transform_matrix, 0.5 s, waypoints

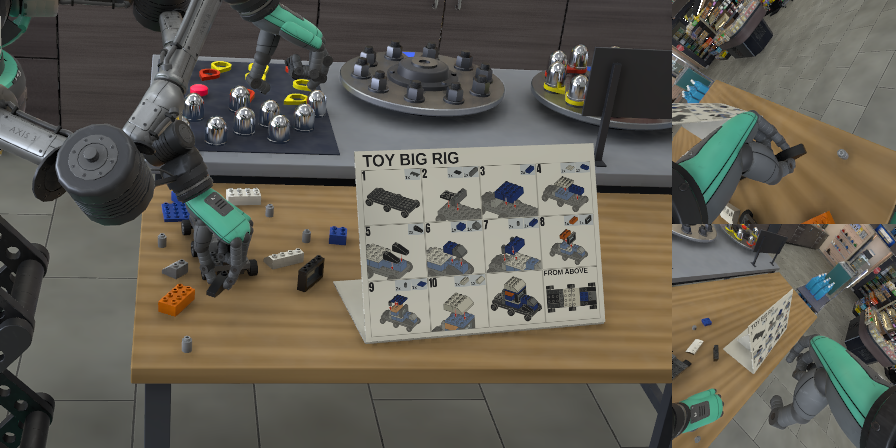R 500 -131 416, 0 0 -100, 96 29 0, 36, tips 15 12 112, 15 82 114, 6 43 74, -10 40 66, -21 39 59. L 419 -106 98, 0 0 -100, -87 50 0, 4, tips 15 -33 124, 16 -59 125, 7 -44 64, -10 -41 58, -22 -41 52. Base. Camera 344 -1588 969, 14 88 -46, 99 -12 8
right matrix: -0.291 0.957 0.000 0.500 0.957 0.291 0.004 -0.131 0.004 0.001 -1.000 0.416; gripper: 0.036; thumb: 0.015 0.012 0.112; index: 0.015 0.082 0.114; middle: 0.006 0.043 0.074; ring: -0.010 0.040 0.066; little: -0.021 0.039 0.059
left matrix: -0.500 -0.866 0.005 0.419 -0.866 0.500 0.004 -0.106 -0.006 -0.002 -1.000 0.098; gripper: 0.004; thumb: 0.015 -0.033 0.124; index: 0.016 -0.059 0.125; middle: 0.007 -0.044 0.064; ring: -0.010 -0.041 0.058; little: -0.022 -0.041 0.052
base: 0.000 0.000 0.000

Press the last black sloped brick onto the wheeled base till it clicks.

right gripper: 0.037; thumb: 0.015 0.011 0.112; index: 0.015 0.082 0.113; ring: -0.010 0.041 0.066
left matrix: -0.777 -0.630 -0.004 0.435 -0.630 0.777 0.005 -0.092 0.000 0.006 -1.000 0.095; gripper: 0.000; thumb: 0.016 -0.040 0.122; index: 0.017 -0.052 0.123; ring: -0.011 -0.042 0.057; little: -0.021 -0.041 0.052
